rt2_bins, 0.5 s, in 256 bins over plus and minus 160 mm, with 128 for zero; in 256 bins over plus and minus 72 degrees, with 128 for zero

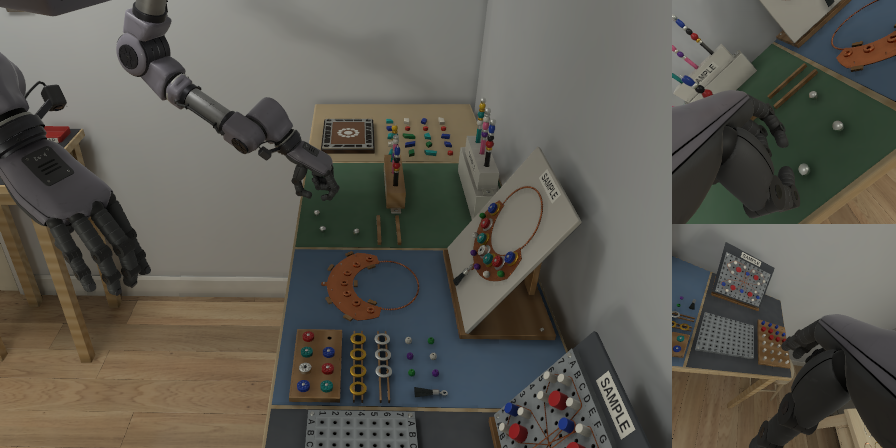R 430 -399 373, 0 0 -100, 100 0 0, 96, tips 15 -12 123, 26 105 124, 5 106 125, -16 106 122, -40 102 103. L 295 287 43, 3 1 -100, -93 -35 -3, 11, tips 15 -28 108, 22 -65 110, 5 -44 74, -11 -40 66, -27 -38 59. Base. Camera 942 -742 777, -42 72 -55, 87 49 -1

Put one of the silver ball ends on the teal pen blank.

0 128 128 128 128 128 128 0 128 128 128 128 128 128 128 128 128 128 128 128 128 128 128 128 128 123 128 128 128 223 128 128 128 128 128 128 128 128 128 128 128 128 128 128 128 128 128 128
